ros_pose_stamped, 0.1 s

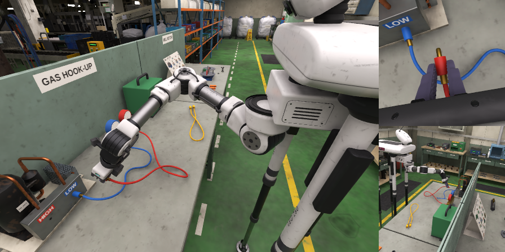R 772 134 120, 49 -5 -87, -10 -100 0, 18. Base. Camera 346 481 637, 21 -81 -55, -97 -25 -2
pose: {position: {x: 0.7717, y: 0.1339, z: 0.1201}, orientation: {x: 0.965, y: -0.049, z: 0.257, w: 0.011}}
gripper: {position: 0.0176}
base: {forward: 0.0000, left: 0.0000, turn_left: 0.000}

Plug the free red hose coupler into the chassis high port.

pose: {position: {x: 0.7719, y: 0.1568, z: 0.1181}, orientation: {x: 0.965, y: -0.044, z: 0.257, w: 0.010}}
gripper: {position: 0.0000}
base: {forward: 0.0000, left: 0.0001, turn_left: 0.000}
